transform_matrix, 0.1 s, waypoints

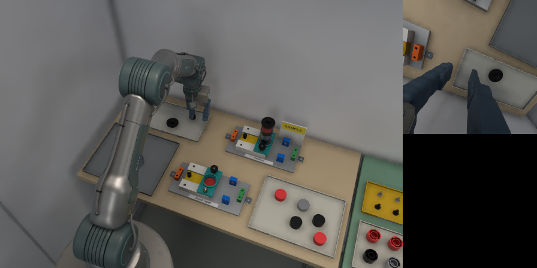R 640 156 107, -1 0 -100, -30 95 0, 36. Base. Camera -148 -421 1261, 50 35 -79, 55 -84 -2
matrix: -0.953 -0.304 -0.011 0.640 -0.304 0.953 -0.003 0.156 0.011 0.000 -1.000 0.107; gripper: 0.036
base: 0.000 0.000 0.000

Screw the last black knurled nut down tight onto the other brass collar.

matrix: -0.900 -0.436 -0.005 0.680 -0.436 0.900 -0.004 0.213 0.006 -0.001 -1.000 0.067
base: 0.001 0.001 0.000
